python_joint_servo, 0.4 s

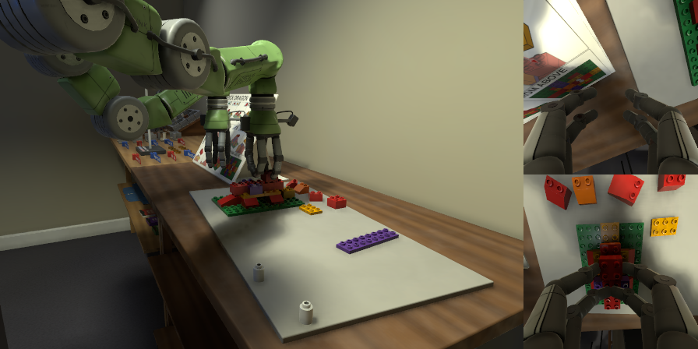R joints -41 19 46 34 137 123 -93, 483 152 833, 0 0 -100, 3 -100 0, 25, tips 18 -20 146, 18 21 146, -18 5 141, -18 -5 141. L joints 26 0 27 91 106 164 143, 435 370 825, 0 0 -100, -45 -89 0, 39, tips 18 27 147, 18 -28 147, -18 -27 146, -18 27 147. Torso joints 682. Base. Camera 174 -596 1018, 37 90 -23, 93 -38 0
right.servo_j([-0.716, 0.334, 0.808, 0.590, 2.396, 2.143, -1.625])
right.gripper.move(0.025)
right.move_thumb(0.018, -0.020, 0.146)
right.move_index(0.018, 0.021, 0.146)
right.move_middle(-0.018, 0.005, 0.141)
right.move_ring(-0.018, -0.005, 0.141)
left.servo_j([0.454, -0.006, 0.471, 1.597, 1.848, 2.863, 2.494])
left.gripper.move(0.039)
left.move_thumb(0.018, 0.027, 0.147)
left.move_index(0.018, -0.028, 0.147)
left.move_middle(-0.018, -0.027, 0.146)
left.move_ring(-0.018, 0.027, 0.147)
torso.move(0.682)
base.move(0.000, 0.000, 0.000)

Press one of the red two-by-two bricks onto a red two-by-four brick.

right.servo_j([-0.714, 0.333, 0.763, 0.600, 2.427, 2.091, -1.597])
right.gripper.move(0.010)
right.move_thumb(0.018, 0.006, 0.134)
right.move_index(0.018, -0.015, 0.129)
right.move_middle(-0.018, -0.013, 0.130)
right.move_ring(-0.018, 0.013, 0.131)
left.servo_j([0.453, 0.000, 0.466, 1.593, 1.850, 2.860, 2.497])
left.move_thumb(0.018, 0.028, 0.147)
